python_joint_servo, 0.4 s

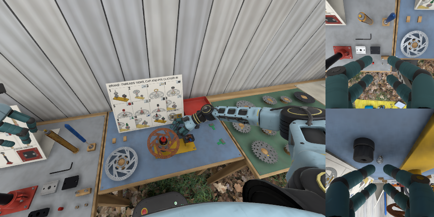R joints 66 58 -103 89 -37 38 -6, 457 -155 805, 7 77 -63, -100 10 0, 12, tips 19 -15 130, 19 13 130, -19 14 130, -19 -13 130. L joints 148 82 -127 119 -73 105 -53, 369 351 1099, 0 0 -100, 0 -100 0, 24, tips 19 20 131, 19 -20 131, -19 -20 131, -19 20 131. Torso joints 704. Base. Camera 129 -16 1401, 64 -14 -76, -21 -98 0
right.servo_j([1.152, 1.010, -1.800, 1.551, -0.651, 0.670, -0.110])
right.gripper.move(0.012)
right.move_thumb(0.019, -0.015, 0.130)
right.move_index(0.019, 0.013, 0.130)
right.move_middle(-0.019, 0.014, 0.130)
right.move_ring(-0.019, -0.013, 0.130)
left.servo_j([2.590, 1.430, -2.218, 2.079, -1.280, 1.827, -0.928])
left.gripper.move(0.024)
left.move_thumb(0.019, 0.020, 0.131)
left.move_index(0.019, -0.020, 0.131)
left.move_middle(-0.019, -0.020, 0.131)
left.move_ring(-0.019, 0.020, 0.131)
torso.move(0.704)
base.move(0.000, 0.000, 0.000)

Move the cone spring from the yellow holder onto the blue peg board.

right.servo_j([1.084, 0.986, -1.765, 1.502, -0.601, 0.668, -0.186])
right.gripper.move(0.017)
right.move_thumb(0.019, -0.017, 0.131)
right.move_index(0.019, 0.017, 0.131)
right.move_middle(-0.019, 0.017, 0.131)
right.move_ring(-0.019, -0.017, 0.131)
left.move_index(0.019, -0.020, 0.132)
left.move_middle(-0.019, -0.020, 0.132)
